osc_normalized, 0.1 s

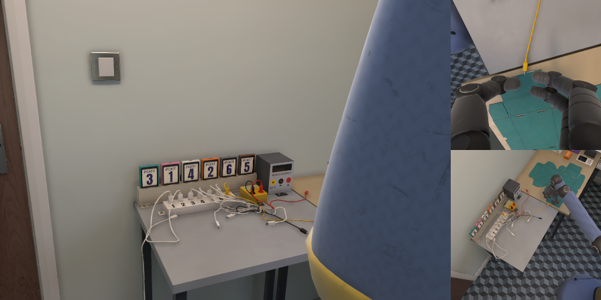R 556 -717 62, 1 1 -100, 77 -64 0, 18, tips 0 -21 159, 15 20 160, -15 19 160. Base. Camera 48 349 602, 67 -67 -31, -70 -72 4

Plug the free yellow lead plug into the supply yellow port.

[-0.001, -0.001, -0.022, 0.001, -0.005, 0.009, 0.76, 0.000, 0.000, 0.000, 0.000, 0.000, 0.000, 0.000, 0.000, 0.000, 0.000, 0.000, 0.000]
